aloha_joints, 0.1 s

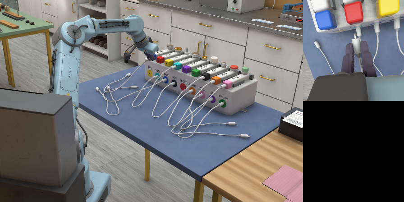R joints -26 46 -64 74 25 61 -18, 716 -116 154, 44 -28 -85, -55 -84 0, 12. Torso joints 343. Camera -834 -489 706, 88 20 -44, 24 -97 2
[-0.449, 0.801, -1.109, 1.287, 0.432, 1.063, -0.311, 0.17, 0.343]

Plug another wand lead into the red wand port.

[-0.431, 0.816, -1.088, 1.301, 0.460, 1.023, -0.316, 0.00, 0.343]
